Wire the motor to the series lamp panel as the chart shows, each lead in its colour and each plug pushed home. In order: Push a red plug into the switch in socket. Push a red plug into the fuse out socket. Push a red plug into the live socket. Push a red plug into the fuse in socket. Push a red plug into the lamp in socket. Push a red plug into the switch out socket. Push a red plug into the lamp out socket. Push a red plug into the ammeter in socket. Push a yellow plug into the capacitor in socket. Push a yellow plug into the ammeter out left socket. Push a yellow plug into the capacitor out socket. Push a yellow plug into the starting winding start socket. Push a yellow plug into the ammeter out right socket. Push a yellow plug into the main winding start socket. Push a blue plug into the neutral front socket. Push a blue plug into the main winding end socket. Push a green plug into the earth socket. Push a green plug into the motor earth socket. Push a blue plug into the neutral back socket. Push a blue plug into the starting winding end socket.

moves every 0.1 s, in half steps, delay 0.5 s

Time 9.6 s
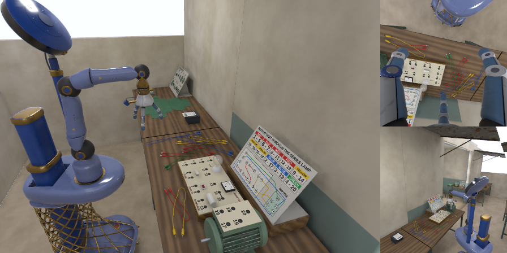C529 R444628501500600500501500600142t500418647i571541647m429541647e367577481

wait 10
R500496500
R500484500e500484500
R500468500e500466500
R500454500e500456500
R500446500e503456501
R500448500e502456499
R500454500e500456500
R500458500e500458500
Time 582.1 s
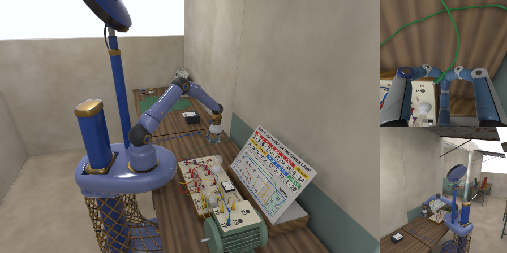C529 R546698561500600501595500468007t500486633i507507630m493507631e488590527

R504494430489570488500t500509494m505494495
R491506441480564479500i495494496
R477518458470556469500t500509495m505494496e428514568
R470528469462550459500e404540597
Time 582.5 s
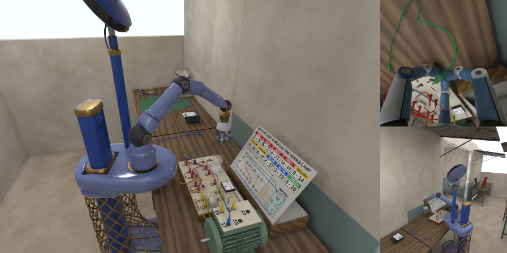C529 R555690551500600500566501425007t500486633i507507631m493507631e489588525

R464534476459544449500
R465536480458540443500
R466536482459536440500m504494496
R466536484463532443500t500508495i496495497
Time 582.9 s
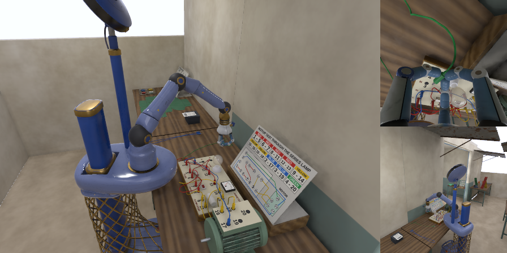C529 R554690535511598486515484402007t500486634i507507631m493507631e480585530

R473536487471524450500
R481532490478516459500
R489524492487508475500m503495497
R494516497493504488500
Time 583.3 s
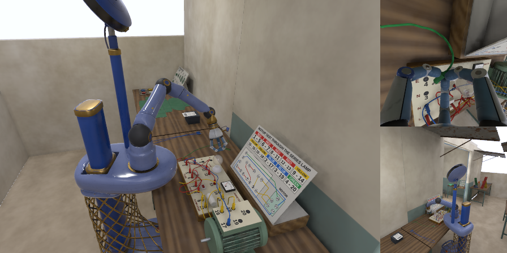C529 R548697529536581453473461412007t500486634i507507631m493507631e456605551

R497508499t500507496i498496498m502495498
R499504498497500499500t500506496m501496498
hold
Ri498496498
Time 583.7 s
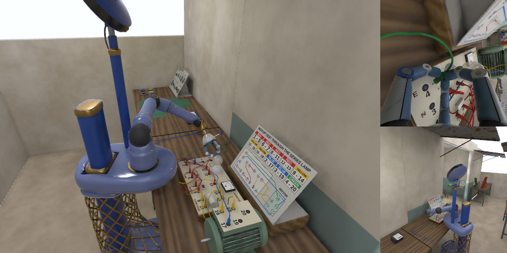C529 R544703526549559436450459423007t500486634i507507631m493507631e441630559

hold
Rt500507496m502495498
hold
hold
